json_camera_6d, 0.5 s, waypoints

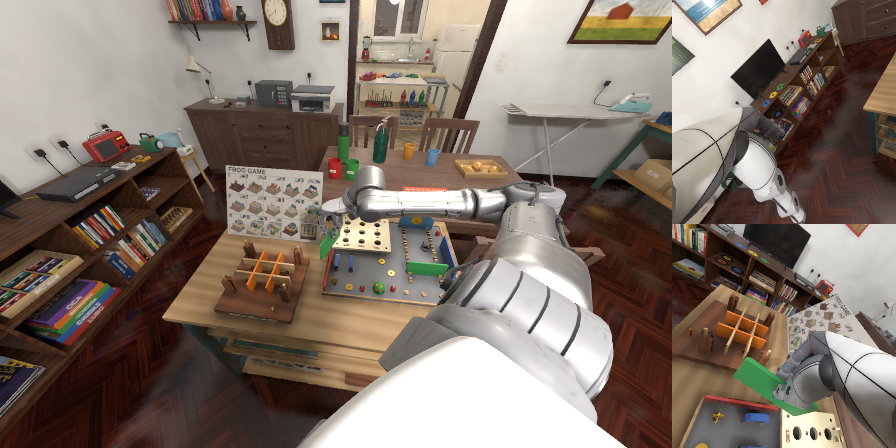R -18 33 737, -1 77 64, -89 -29 34, 1, tips 17 41 135, 26 59 136, 7 59 135, -11 40 67. L -512 261 47, 0 74 67, 84 36 -41, 104, tips 9 10 133, 25 -112 135, 6 -113 135, -11 -113 131. Base. Head -42 42. Camera 718, 0 -74 -67
{"right": {"position": [-0.018, 0.033, 0.737], "rotation": [-0.451, 0.568, -0.689, -0.893, -0.294, 0.342], "gripper": 0.001, "thumb": [0.017, 0.041, 0.135], "index": [0.026, 0.059, 0.136], "middle": [0.007, 0.059, 0.135], "ring": [-0.011, 0.040, 0.067]}, "left": {"position": [-0.512, 0.261, 0.047], "rotation": [0.546, -0.560, 0.623, 0.838, 0.364, -0.408], "gripper": 0.104, "thumb": [0.009, 0.010, 0.133], "index": [0.025, -0.112, 0.135], "middle": [0.006, -0.113, 0.135], "ring": [-0.011, -0.113, 0.131]}, "base": [0.000, 0.000, 0.000], "head": [-0.733, 0.734]}

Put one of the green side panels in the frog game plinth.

{"right": {"position": [-0.149, 0.090, 0.714], "rotation": [-0.146, 0.617, -0.773, -0.989, -0.094, 0.112], "gripper": 0.000, "thumb": [0.019, 0.058, 0.129], "index": [0.024, 0.050, 0.133], "middle": [0.006, 0.052, 0.132], "ring": [-0.011, 0.041, 0.067]}, "left": {"position": [-0.513, 0.262, 0.047], "rotation": [0.546, -0.562, 0.622, 0.838, 0.363, -0.408], "gripper": 0.104, "thumb": [0.009, 0.010, 0.133], "index": [0.025, -0.112, 0.135], "middle": [0.006, -0.113, 0.135], "ring": [-0.011, -0.113, 0.131]}, "base": [0.000, 0.000, 0.000], "head": [-0.733, 0.734]}
